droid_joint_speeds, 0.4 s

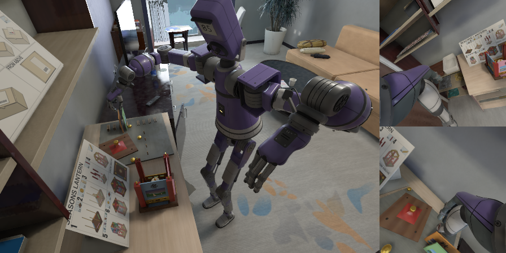R joints 92 77 -85 98 69 -52 31, 504 -406 219, 1 0 -100, 100 -6 1, 8, tips 15 35 124, 23 59 126, 6 59 126, -10 40 66. L joints 86 107 -39 103 103 -86 2, 300 500 463, 0 0 -100, -100 0 0, 96, tips 15 12 123, 21 -106 124, 4 -106 125, -13 -107 122. Torso joints 519. Base. Camera 626 695 893, -37 -68 -63, -86 51 -4

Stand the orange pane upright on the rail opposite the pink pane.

[-0.11, 0.02, -0.18, -0.47, 0.07, 0.32, -0.03, 0.92, 0.000, 0.000, 0.000, 0.000, 0.000, 0.000, 0.000, 0.000, 0.000, 0.000, 0.000, 0.000, 0.00, 0.00, -0.01, 0.00, 0.00, 0.00, 0.00, 0.00, 0.000, 0.000, 0.000, 0.000, 0.000, 0.000, 0.000, 0.000, 0.000, 0.000, 0.000, 0.000, 0.001, 0.000, 0.000, 0.000]
